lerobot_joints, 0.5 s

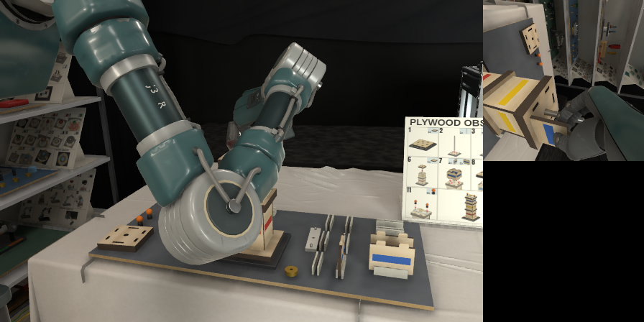R joints -14 29 31 123 82 -82 -110, 419 -284 305, 75 3 -66, -6 100 -3, 1, tips 15 37 124, 24 54 125, 7 53 125, -10 43 56, -22 42 51. Torso joints 810. Base. Camera -378 -527 498, 90 33 -29, 33 -94 -5
{"j1.pos": -13.7, "j2.pos": 29.3, "j3.pos": 31.1, "j4.pos": 122.9, "j5.pos": 81.7, "j6.pos": -81.8, "j7.pos": -109.7, "grip.pos": 1, "thumb_x.pos": 15.1, "thumb_y.pos": 36.9, "thumb_z.pos": 124.0, "index_x.pos": 23.7, "index_y.pos": 53.7, "index_z.pos": 125.2, "middle_x.pos": 6.6, "middle_y.pos": 52.9, "middle_z.pos": 125.3, "ring_x.pos": -10.1, "ring_y.pos": 43.1, "ring_z.pos": 55.9, "little_x.pos": -22.0, "little_y.pos": 42.1, "little_z.pos": 50.8, "t1.pos": 810.2, "forward.pos": 0.0, "left.pos": 0.0, "turn_left.pos": 0.0}

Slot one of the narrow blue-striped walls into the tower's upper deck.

{"j1.pos": -13.4, "j2.pos": 30.6, "j3.pos": 32.4, "j4.pos": 124.6, "j5.pos": 82.9, "j6.pos": -82.9, "j7.pos": -107.2, "grip.pos": 8, "thumb_x.pos": 15.5, "thumb_y.pos": 33.1, "thumb_z.pos": 123.5, "index_x.pos": 23.6, "index_y.pos": 56.2, "index_z.pos": 125.7, "middle_x.pos": 6.8, "middle_y.pos": 56.5, "middle_z.pos": 124.8, "ring_x.pos": -10.4, "ring_y.pos": 42.6, "ring_z.pos": 56.1, "little_x.pos": -21.3, "little_y.pos": 41.3, "little_z.pos": 51.5, "t1.pos": 810.2, "forward.pos": 0.0, "left.pos": 0.0, "turn_left.pos": 0.0}
